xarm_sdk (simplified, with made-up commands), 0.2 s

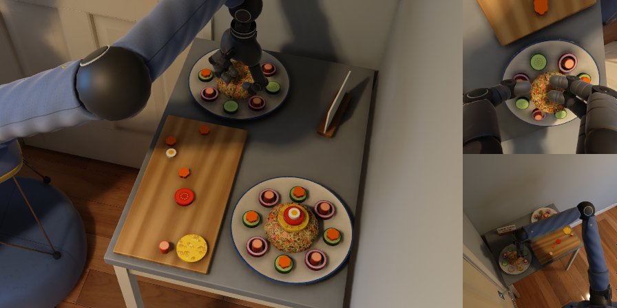R 694 -440 77, 0 6 -100, -25 97 5, 29, tips 0 -26 159, 15 25 160, -15 25 161. Base. Camera 54 -1270 1181, 36 48 -80, 81 -58 2
arm.set_servo_cartesian([693.7, -439.9, 77.5, 176.9, 0.9, -165.4])
arm.set_gripper_position(160)
arm.move_thumb(0.0, -26.1, 158.8)
arm.move_index(15.2, 24.7, 160.1)
arm.move_middle(-15.2, 25.3, 160.6)
base.move(0.0, 0.0, 0.0)

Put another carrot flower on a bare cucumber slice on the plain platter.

arm.set_servo_cartesian([638.5, -456.0, 75.0, 175.4, 0.1, -161.4])
arm.set_gripper_position(161)
arm.move_thumb(0.0, -26.2, 158.9)
arm.move_index(15.2, 25.4, 160.0)
arm.move_middle(-15.2, 25.4, 160.5)
base.move(-0.1, -0.1, 0.0)
